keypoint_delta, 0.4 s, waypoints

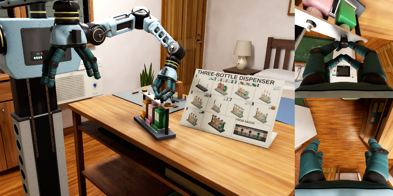R -197 166 691, 0 100 0, 74 0 67, 112, tips 19 -66 131, 19 66 131, -19 66 131, -19 -66 131. L 60 361 1144, -33 85 -41, 80 2 -60, 16, tips 18 16 130, 19 -16 131, -19 -6 127, -19 5 127. Base. Camera 548, 0 31 95, 100 -1 0

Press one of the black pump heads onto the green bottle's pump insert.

R501500500 L499506501492500506514501489t500480491i499532482m500518489r500481488 B500500500
